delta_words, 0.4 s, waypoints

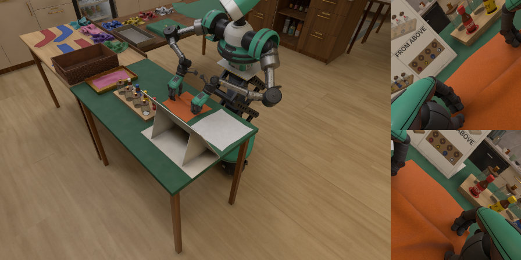R -104 957 1310, 0 100 0, -63 0 -77, 37, tips 15 24 124, 24 76 125, 6 75 125, -10 41 66, -22 39 60. L 25 958 1165, -1 100 0, 84 1 55, 4, tips 15 -37 123, 23 -55 124, 6 -57 124, -10 -41 62, -22 -40 56. Base. Camera 1792, 1 69 72, 100 -2 0

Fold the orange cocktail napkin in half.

R left 5 down 3 near 4 tipaway 0 open 7t500495501i500499500m500506502r500500500l500500500 L down 4 tipaway 0 open 4t499502501i501499501m500499500r500500502l500500500 B500500500
